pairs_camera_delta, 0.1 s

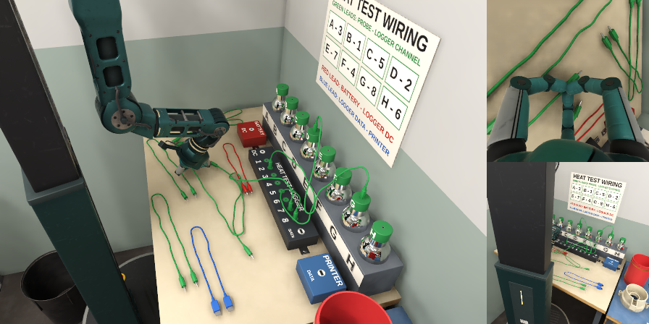R -177 5 1171, -24 28 93, 63 -69 36, 2, tips 0 -11 136, 5 3 133, -10 6 136. Base. Camera 797, 1 -76 -65

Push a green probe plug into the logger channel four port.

position x=+0 y=-11 z=-10 rotation rx=+0.1 ry=+0.0 rz=+0.0 grip=-2 thumb thumb_x=+0 thumb_y=+7 thumb_z=-5 index index_x=-6 index_y=-3 index_z=-3 middle middle_x=+10 middle_y=-5 middle_z=-7 | base forward=+0 left=+0 turn_left=+0.0
